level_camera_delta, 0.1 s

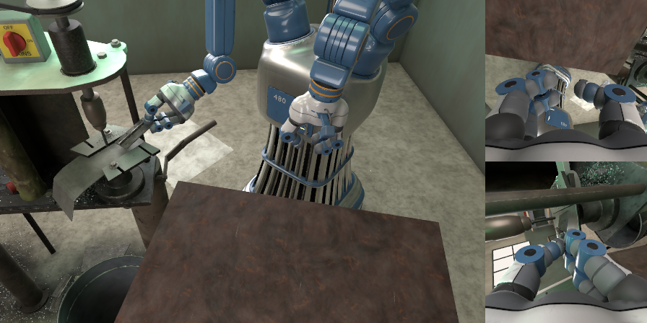R -228 585 729, -77 44 -46, 43 89 13, 0, tips 0 -11 115, 15 6 119, -15 6 119. L 132 494 547, -12 99 -2, -99 -12 -6, 19, tips 0 21 108, 15 -20 109, -15 -20 109. Camera 771, 0 71 71, 100 0 0

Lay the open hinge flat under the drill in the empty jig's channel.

R493509497493501499500t500518486i500487492m499487492 L500500500t500500500i500500500m500500500
